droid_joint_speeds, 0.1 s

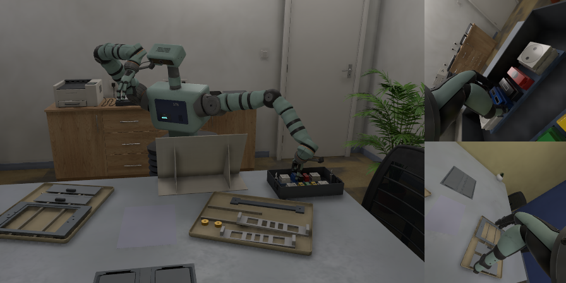R joints 148 47 -94 93 -106 95 -132, 486 4 449, 0 1 -100, 100 0 0, 81, tips 13 -10 103, 18 89 104, 3 90 105. L joints 26 108 -86 69 -67 94 -57, 118 671 44, 7 -13 -99, 87 49 0, 24, tips 13 -16 104, 12 -67 105, 6 -38 52. Torso joints 189. Base. Camera 1738 913 742, -88 -37 -31, -38 92 0

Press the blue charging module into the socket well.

[0.00, 0.00, 0.00, 0.00, 0.00, 0.00, 0.00, 0.00, 0.000, 0.000, 0.000, 0.000, 0.000, 0.000, 0.000, 0.000, 0.000, 0.03, 0.02, 0.02, 0.08, -0.08, -0.05, 0.17, 0.89, 0.000, 0.000, 0.000, 0.000, 0.000, 0.000, 0.000, 0.000, 0.000, 0.000, 0.000, 0.000, 0.00]
